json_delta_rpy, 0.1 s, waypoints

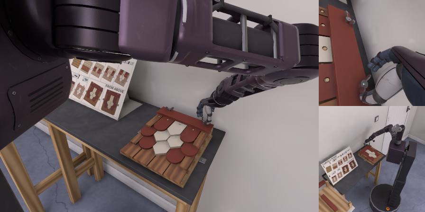R 484 -377 77, 0 0 -100, 92 39 0, 47, tips 8 8 104, 20 68 105, 6 68 105, -8 34 55, -18 33 50. Base. Camera -153 -272 475, 86 11 -50, 16 -98 6

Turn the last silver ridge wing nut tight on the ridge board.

{"arm": {"position": {"x": -2.4, "y": 9.3, "z": 0.1}, "rotation": {"roll": 0.4, "pitch": -0.8, "yaw": -0.1}, "grip": 0.60, "thumb": {"thumb_x": 6.0, "thumb_y": -2.0, "thumb_z": 1.0}, "index": {"index_x": 0.1, "index_y": 0.0, "index_z": -0.8}, "middle": {"middle_x": 0.0, "middle_y": -0.1, "middle_z": 0.0}, "ring": {"ring_x": 0.0, "ring_y": 0.0, "ring_z": 0.1}, "little": {"little_x": 1.0, "little_y": 0.0, "little_z": -0.4}}, "base": {"forward": 0.0, "left": -0.3, "turn_left": 0.0}}
